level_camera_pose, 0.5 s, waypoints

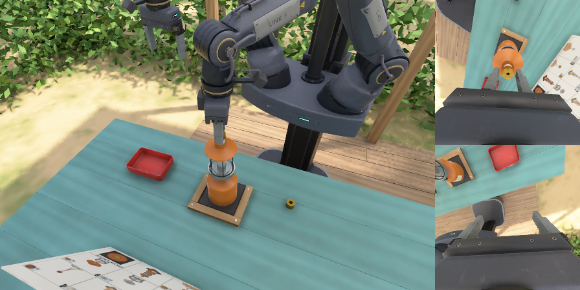R -164 339 728, 0 100 0, -81 0 59, 110. L -10 425 455, 0 100 0, -10 0 -99, 37. Base. Camera 710, -3 72 70, 100 4 0
R459585432500600500419500559110 L497606364500600500490500401037 B500500500

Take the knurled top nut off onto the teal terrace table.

L498607364500600500434500425037
